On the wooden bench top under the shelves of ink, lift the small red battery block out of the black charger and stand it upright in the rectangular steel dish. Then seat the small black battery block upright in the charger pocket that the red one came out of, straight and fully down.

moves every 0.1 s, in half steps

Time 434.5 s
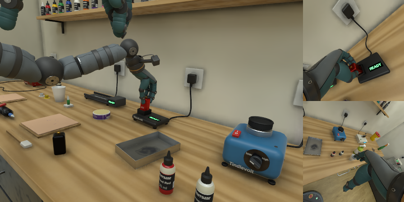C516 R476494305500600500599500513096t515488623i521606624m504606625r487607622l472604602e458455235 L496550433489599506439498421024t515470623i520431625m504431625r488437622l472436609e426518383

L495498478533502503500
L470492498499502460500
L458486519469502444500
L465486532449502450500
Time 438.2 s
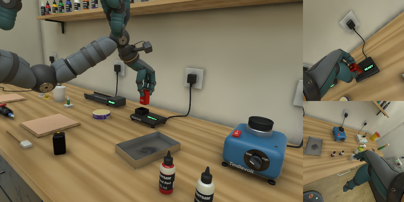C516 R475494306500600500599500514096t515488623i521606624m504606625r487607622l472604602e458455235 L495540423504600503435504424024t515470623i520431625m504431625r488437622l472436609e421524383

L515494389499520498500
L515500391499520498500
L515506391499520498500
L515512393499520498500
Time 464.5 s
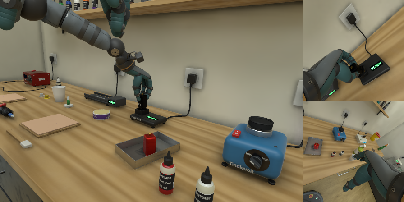C516 R475494306500600500599500514096t515488623i521606624m504606625r487607622l472604602e458455235 L492547436505600506430508429024t514473624i522434625m505434626r488438622l472437609e415474389

L496516497500496500500
L495520498499498498500
L492524497495500496500
L489532501491500491500
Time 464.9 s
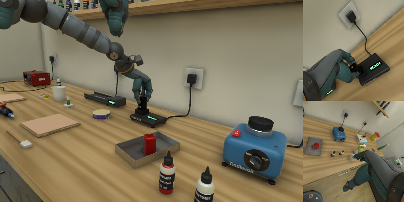C516 R475493305500600500599500514096t515488623i521606624m504606625r487607622l472604602e458455235 L492549436508600505431509428024t515473624i522434624m505435625r488438622l472437609e416476389

L489538506488500490500
L494538505490500503500t504463484m499513496
L501538502497500515500
L503538492508500516500
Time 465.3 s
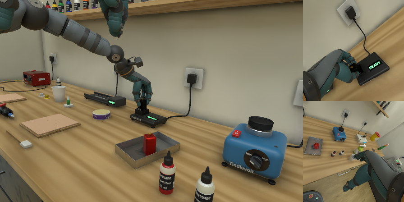C516 R475494306500600500599500514096t515488623i521606624m504606625r487607622l472604602e458455236 L492553437507600501431505428024t515473624i521434624m504435625r488438622l472437609e417481390

L498534488518500509500
L489526492513500495500
L485524497502500486500
L485526501489500488500
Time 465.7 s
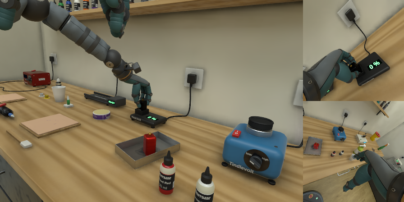C516 R475494305500600500599500514096t515488623i521606624m504606625r487607622l472604602e458455236 L492554436511599509432514428024t515470623i521431625m504433626r488438622l472437609e419475388

L488526506481500494500
L492524506487502505500
L496522500501502515500e525506492
L500522496508500516500e537490481
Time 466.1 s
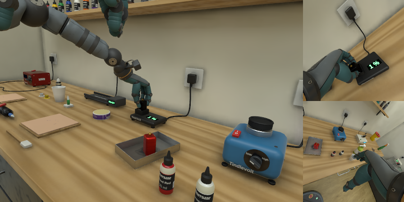C516 R475494305500600500599500514096t515488623i521606624m504606625r487607622l472604602e458455236 L492554436509599504431509428023t515470623i522431625m504432626r488438622l472437609e417479390

hold
L496522497502500504500
hold
L495522498
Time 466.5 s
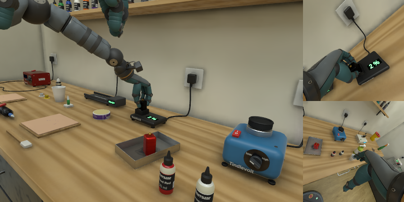C516 R475493305500600500599500514096t515488623i521606624m504606625r487607622l472604602e458455236 L492554436508599506431510428023t515470623i521431625m504432626r488438622l472437609e420477388

hold
L495516498t502482495i499510498m500508498
L495504498t500501500i500501500m500501500
L495500498i500499500m500499500r500499500l500499500
